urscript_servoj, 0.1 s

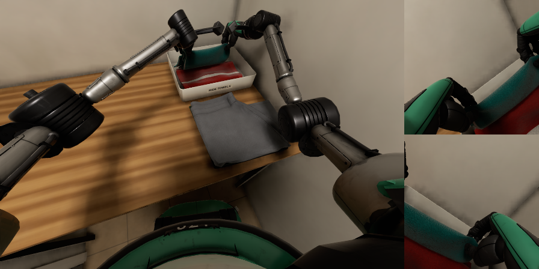R joints 66 13 -14 55 35 -52 -12, 789 -201 116, 33 16 -93, 91 21 36, 4, tips 16 43 123, 21 62 126, 3 62 126, -13 53 122, -28 55 109. L joints 80 6 -65 65 14 -66 64, 732 -26 130, 37 -4 -93, -93 -8 -36, 3, tips 16 -41 123, 20 -60 126, 4 -59 125, -13 -52 122, -28 -54 109. Torso joints 201. Base. Head -7 49. Camera 151 -9 432, 51 -8 -86, -12 -99 2
servoj([1.1563, 0.2265, -0.2397, 0.9600, 0.6090, -0.9126, -0.2039]) # right
rq_move(243) # right
set_thumb([0.016, 0.043, 0.123]) # right
set_index([0.021, 0.062, 0.126]) # right
set_middle([0.003, 0.062, 0.126]) # right
set_ring([-0.013, 0.053, 0.122]) # right
set_little([-0.028, 0.055, 0.109]) # right
servoj([1.3992, 0.1100, -1.1380, 1.1358, 0.2396, -1.1495, 1.1145]) # left
rq_move(247) # left
set_thumb([0.016, -0.041, 0.123]) # left
set_index([0.020, -0.060, 0.126]) # left
set_middle([0.004, -0.059, 0.125]) # left
set_ring([-0.013, -0.052, 0.122]) # left
set_little([-0.028, -0.054, 0.109]) # left
set_torso([0.201])
set_base([0.000, 0.000, 0.0000])
set_head([-0.1194, 0.8515])

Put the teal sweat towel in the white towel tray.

servoj([1.1451, 0.2336, -0.2422, 0.9799, 0.6036, -0.9367, -0.1925]) # right
rq_move(255) # right
set_thumb([0.019, 0.067, 0.111]) # right
set_index([0.020, 0.043, 0.118]) # right
set_middle([0.004, 0.051, 0.121]) # right
servoj([1.3879, 0.1125, -1.1362, 1.1497, 0.2443, -1.1613, 1.1177]) # left
rq_move(255) # left
set_thumb([0.019, -0.068, 0.110]) # left
set_index([0.020, -0.039, 0.118]) # left
set_middle([0.005, -0.050, 0.121]) # left
set_ring([-0.013, -0.053, 0.122]) # left
